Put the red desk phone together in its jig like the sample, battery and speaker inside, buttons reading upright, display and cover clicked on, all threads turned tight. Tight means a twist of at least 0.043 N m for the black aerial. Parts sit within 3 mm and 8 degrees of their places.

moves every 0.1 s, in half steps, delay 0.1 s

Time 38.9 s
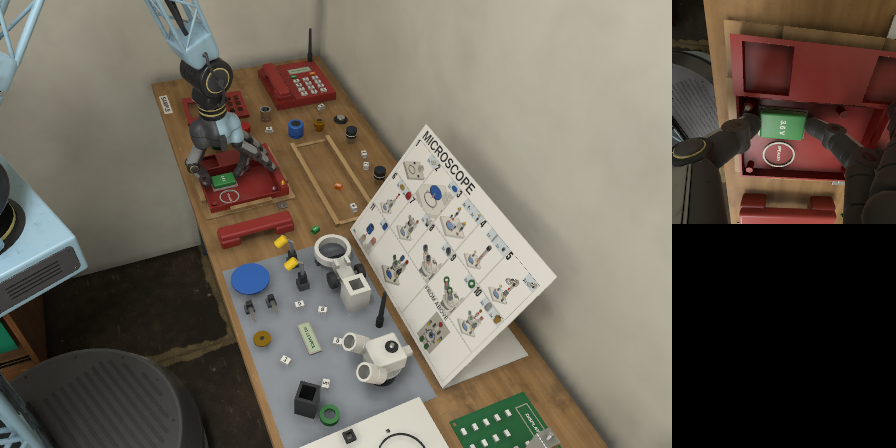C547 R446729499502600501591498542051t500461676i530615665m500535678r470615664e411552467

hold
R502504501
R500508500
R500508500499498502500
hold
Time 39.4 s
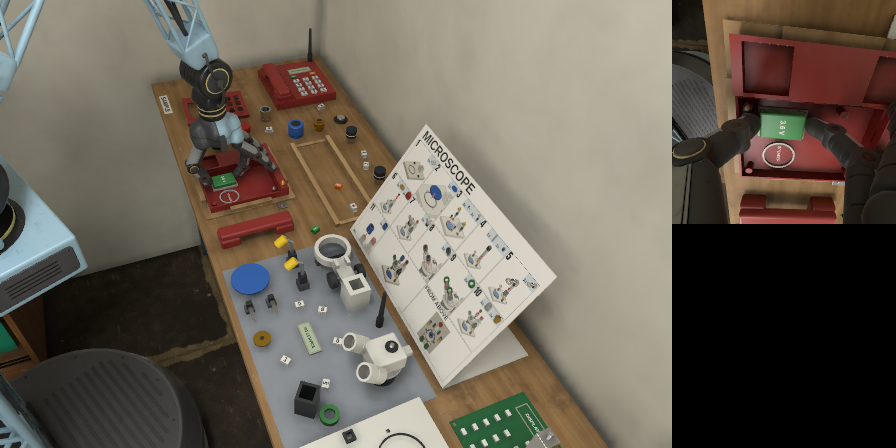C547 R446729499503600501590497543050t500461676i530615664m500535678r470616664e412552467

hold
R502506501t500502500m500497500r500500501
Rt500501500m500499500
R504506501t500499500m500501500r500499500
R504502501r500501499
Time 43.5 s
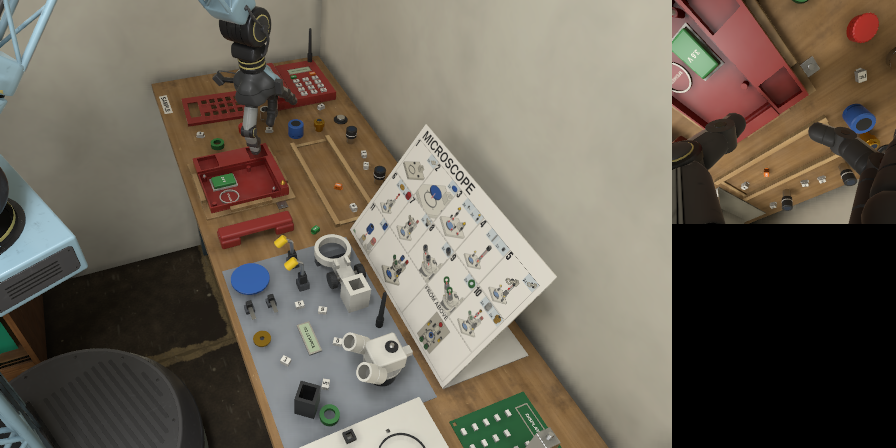C547 R472714524511599501524496597065t500446676i530624657m500534663r470624657e420555465

R533500535502462494500t500511489m500491498
R538498534502462494500t500511485
R536498534504464495500t500511487m500496500
R536500534504464495500t500510491
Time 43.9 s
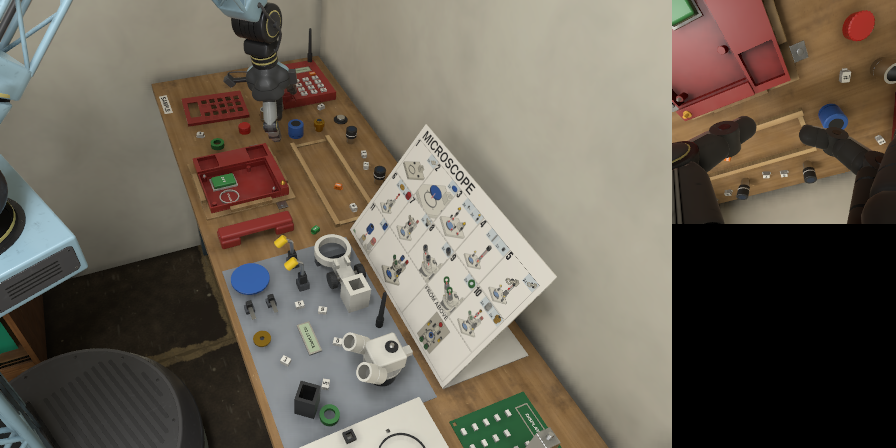C547 R479714531514599505496495600041t500461664i530624657m500525660r470624657e426558464

R536500534503464497500t500508496
R538502534503464497500t500507499
R537502536504464495500t500506501
R535500536504464495500t500503501m500499500
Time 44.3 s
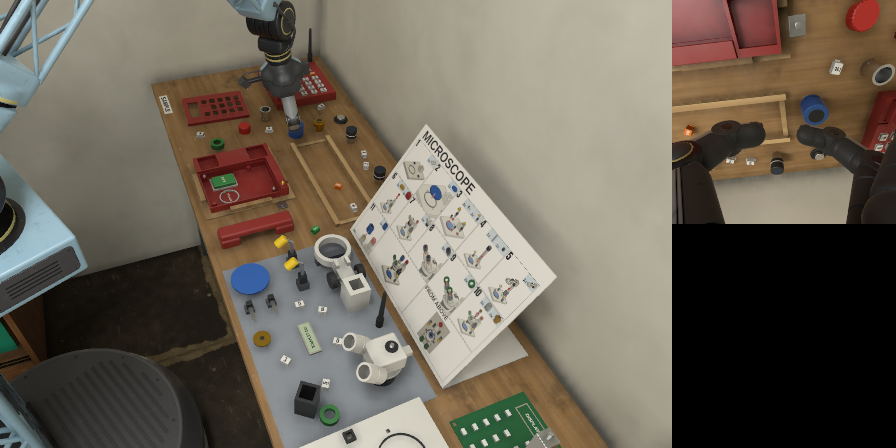C547 R487714538514598511470494595030t500470657i530624657m500523660r470624657e434563462

R536500534503464497500t500505499i500498501m500493497r500497503
R538500534505464497500t500502500i500500499m500501500r500501500
R538502534505464497500i500501499m500502500
R537502536505462497500r500501499
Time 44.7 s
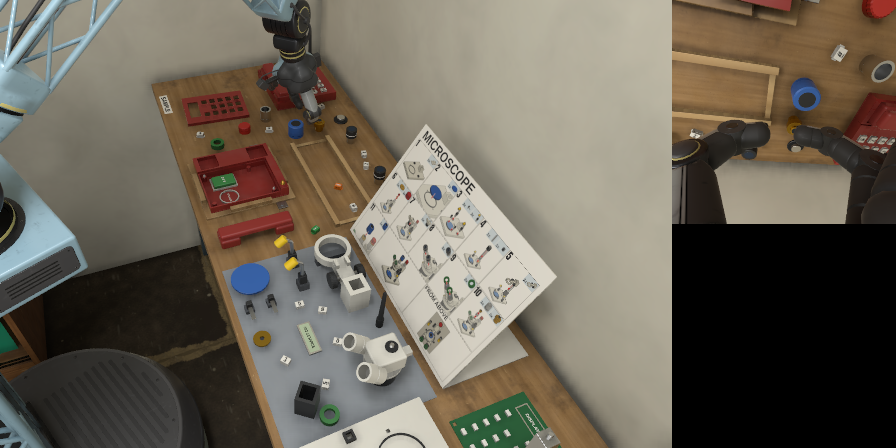C547 R495714546513598516446493584024t500474657i530623658m500521659r470624657e443569459

R536502534505462497500
R538502534507464498500r500501499
R537504536507464498500
R537510536505464497500
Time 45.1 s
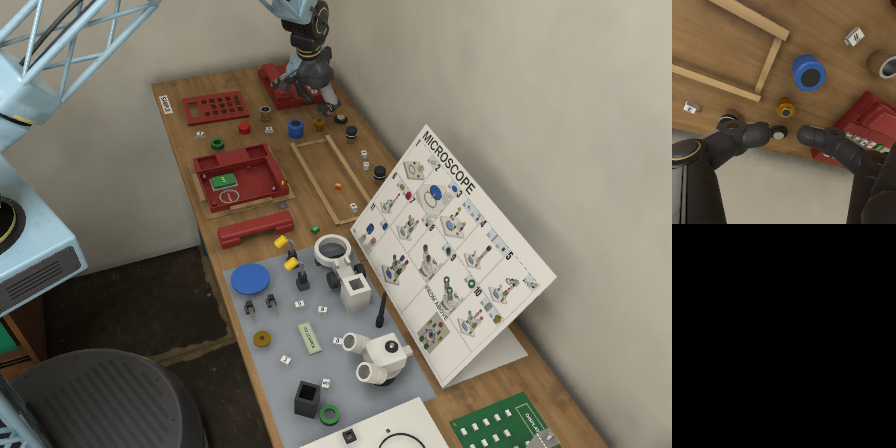C547 R502715553509597522425492565026t500474658i530625657m500524660r470623659e454578456

R537514536505464497500
R536514534506464500500
R533518529506468500500
R532524526506472500500
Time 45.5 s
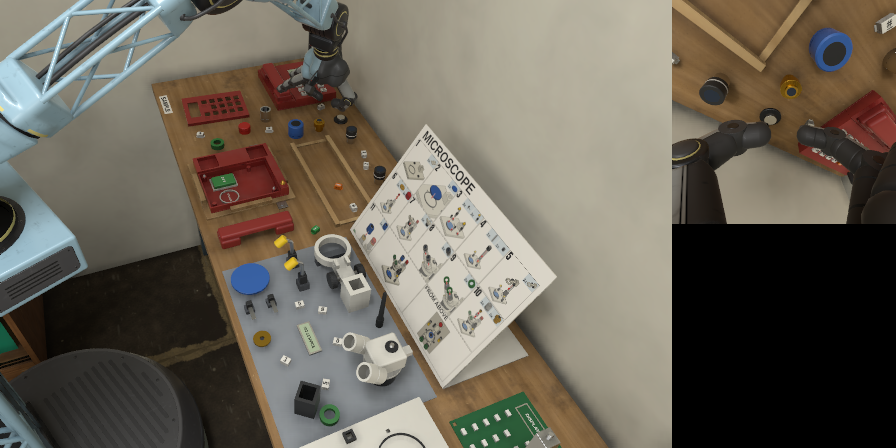C547 R510718561503596527410491543026t500474658i530625657m500524660r470623658e463591454

R526526526504474499500
R524526524504476499500
R520522518504482499500
R511520512502488499500
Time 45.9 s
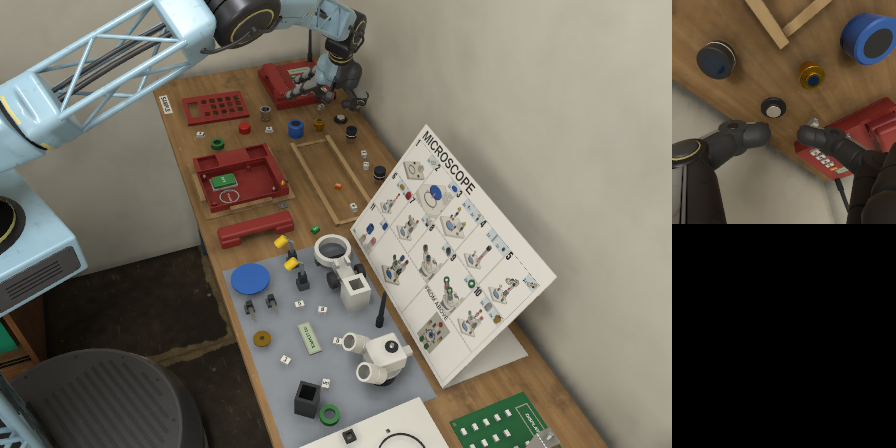C547 R515723566498596530404490525026t500474658i530625657m500524660r470623658e469604454

R508518509502492499500
R506518508502494501500
R505512504
hold
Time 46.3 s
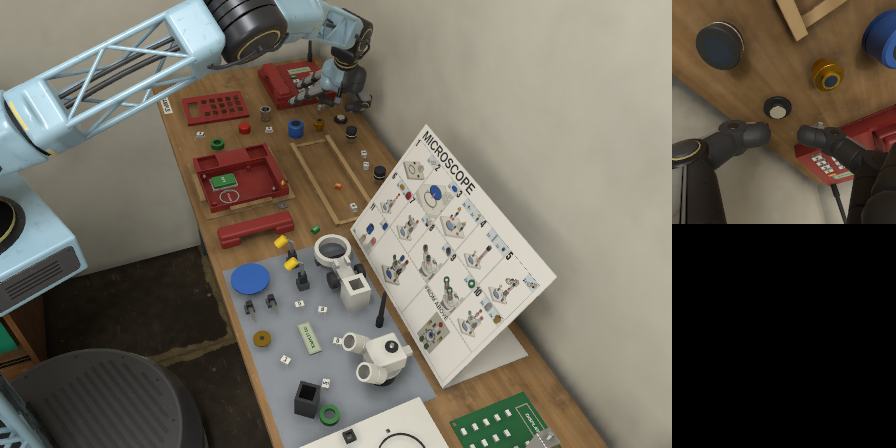C547 R517727567496595531402490520026t500474658i530625657m500524660r470623659e470609455

hold
hold
hold
R500504500
R501508502
